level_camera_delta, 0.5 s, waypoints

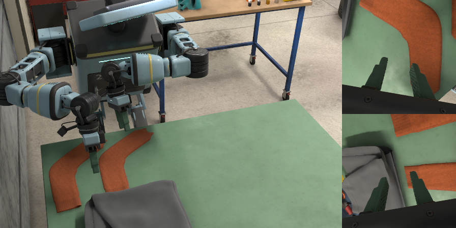R -249 965 1037, 11 93 -36, -28 38 88, 40. L -172 965 1252, 20 92 -34, -46 39 80, 41. Base. Camera 1091, 0 59 81, 100 0 0

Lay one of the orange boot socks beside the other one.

R452512483514500513500 L460505508501440531500 B500500500
